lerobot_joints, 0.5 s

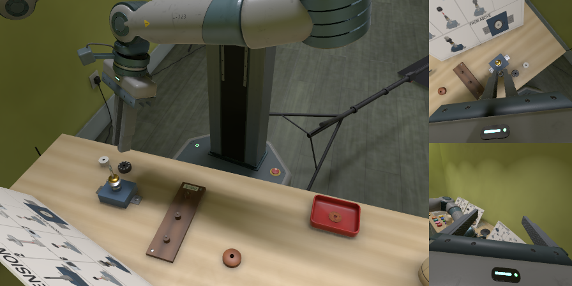R joints 50 35 4 144 -107 81 24, 519 -172 1389, 69 72 -7, 72 -69 0, 128. L joints 86 24 -103 113 62 -71 -108, 586 25 941, 30 -12 -95, -39 -92 0, 17. Torso joints 785. Camera 989 467 1463, -64 -34 -69, -45 89 -2
{"right_j1.pos": 49.6, "right_j2.pos": 35.3, "right_j3.pos": 4.2, "right_j4.pos": 144.1, "right_j5.pos": -107.4, "right_j6.pos": 81.3, "right_j7.pos": 24.2, "right_grip.pos": 100, "left_j1.pos": 85.7, "left_j2.pos": 24.2, "left_j3.pos": -102.8, "left_j4.pos": 112.6, "left_j5.pos": 62.1, "left_j6.pos": -71.5, "left_j7.pos": -108.3, "left_grip.pos": 13, "t1.pos": 784.5}

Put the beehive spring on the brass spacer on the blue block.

{"right_j1.pos": 49.6, "right_j2.pos": 35.4, "right_j3.pos": 4.3, "right_j4.pos": 144.2, "right_j5.pos": -107.3, "right_j6.pos": 81.4, "right_j7.pos": 24.2, "right_grip.pos": 100, "left_j1.pos": 84.3, "left_j2.pos": 22.1, "left_j3.pos": -102.9, "left_j4.pos": 104.6, "left_j5.pos": 62.4, "left_j6.pos": -68.6, "left_j7.pos": -112.8, "left_grip.pos": 7, "t1.pos": 784.6}
